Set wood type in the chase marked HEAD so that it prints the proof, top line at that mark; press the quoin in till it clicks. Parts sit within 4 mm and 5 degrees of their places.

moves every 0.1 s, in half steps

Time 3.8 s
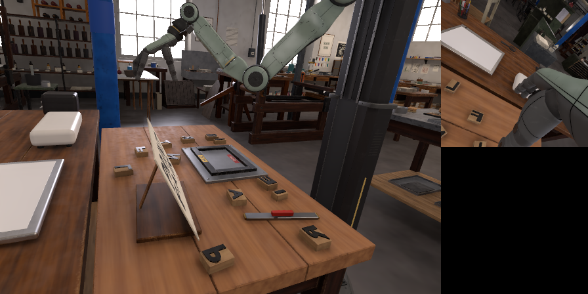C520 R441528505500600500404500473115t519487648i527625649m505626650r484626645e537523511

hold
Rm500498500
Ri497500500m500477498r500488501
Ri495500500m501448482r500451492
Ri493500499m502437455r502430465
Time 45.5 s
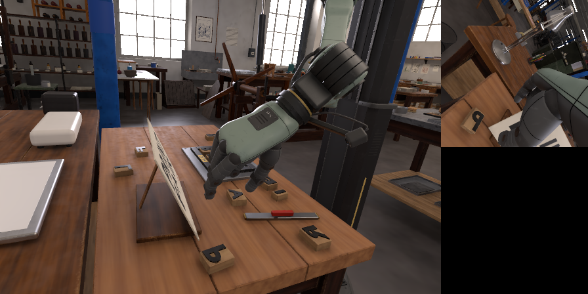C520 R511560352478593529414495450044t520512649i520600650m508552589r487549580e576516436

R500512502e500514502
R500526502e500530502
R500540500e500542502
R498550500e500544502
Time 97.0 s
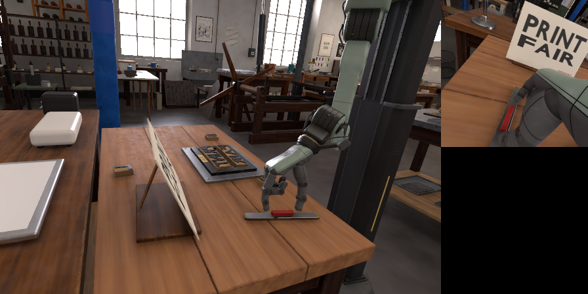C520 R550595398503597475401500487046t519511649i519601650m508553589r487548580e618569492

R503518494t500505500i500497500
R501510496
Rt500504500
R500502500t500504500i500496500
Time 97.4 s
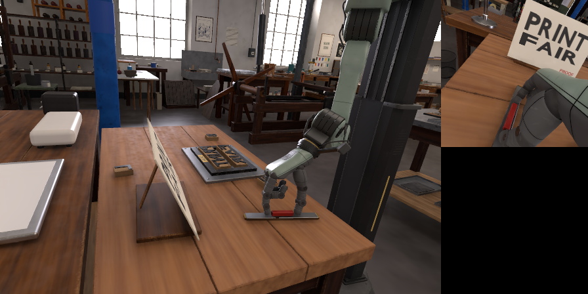C520 R550597398503597475401500487042t520515649i519599650m508553589r487548580e618569492

Rt500504500
Rt500504500i500496500
Ri500495500
Rt500505500i500499500
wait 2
Rt500504499
Rt500505499
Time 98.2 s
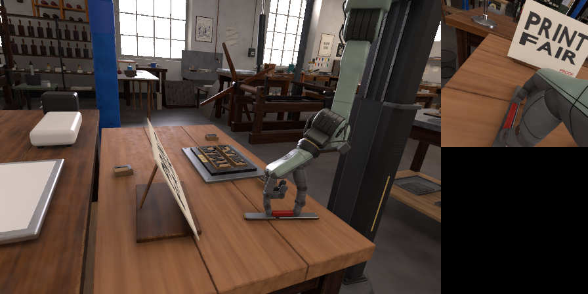C520 R550597397503597475401500487037t520518649i519595651m508553589r487548580e618569492

Rt500500499
Rt500507500i501492499m500500499r500500499
Rt501514499i502485498m500500496r500500496
Rt501520497i502480496
R500500500i502481497m500500496r500500496
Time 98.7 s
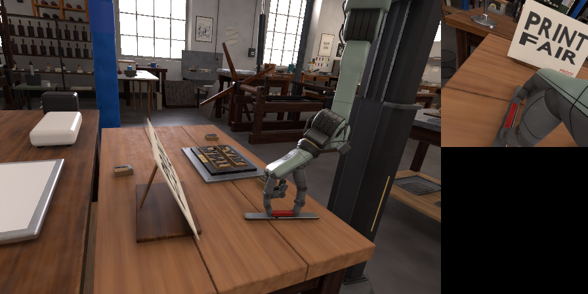C520 R550597398503597475401500487034t520519649i520593650m508553586r487548576e618569492

R500484502t501521497i502480497m500500496r500500497
R497464506500502500500t501520497m500500496r500500497
R495442521500510500500m500500496r500501497
R491430543500518500500
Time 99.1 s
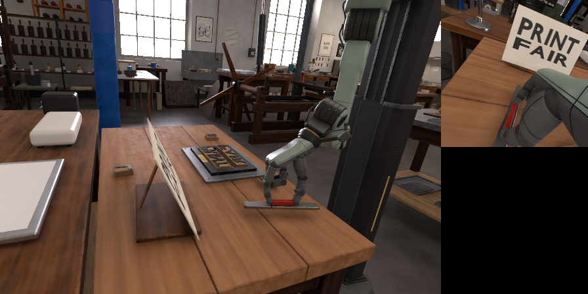C520 R550590400503597475400500490034t519520649i519593650m508553581r487549572e618569491

R485442566500528500500m500500496r500501497
R478464586500536500500
R476482595500540500500m500501497r500501497
R478492600502542500500
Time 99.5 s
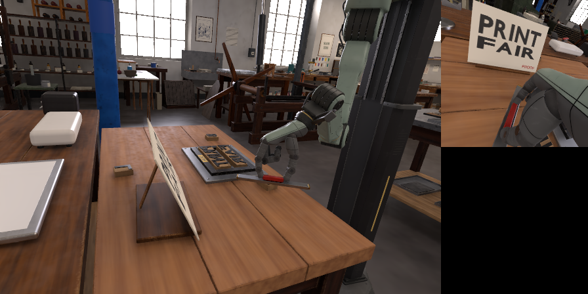C520 R545581420495596474402500519034t519520649i519593650m508554577r487550569e619570495

R478498600502540500500
R478500598502540502500r500501499
R476502597502540502500
R476504599502538500500
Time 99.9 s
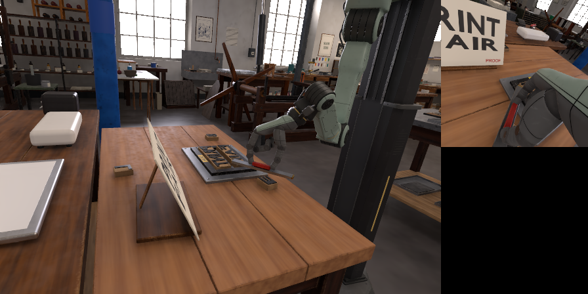C520 R540581441487596476412500547034t519520649i519593650m508554576r487551567e622571502

R476506599502538500500
R478506598502538500500
R478506598502538500500
R476506597502540500500
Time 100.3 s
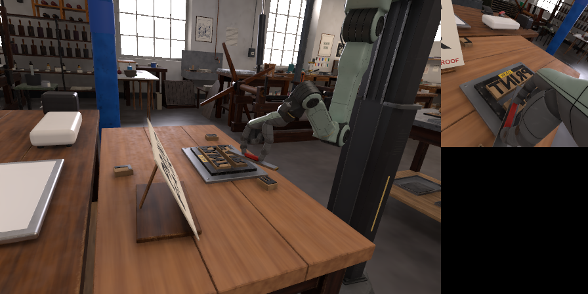C520 R535583463481596481429500570034t519520649i519593650m508554576r487551567e624571507

R476506597502538500500
R476506597502538500500
R476506595502538500500
R480504588502534500500
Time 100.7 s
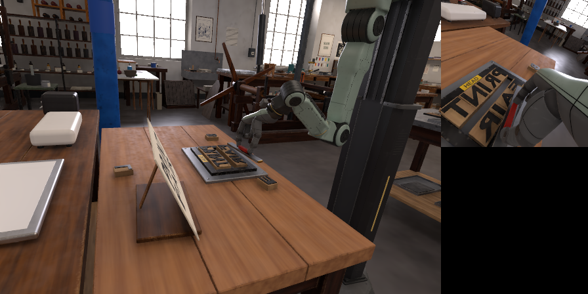C520 R530584482478596486448500586034t519520649i519593650m508554576r487551567e625571509

R485504568502526500500
R488502547502518500500
R494500523502510500500
hold
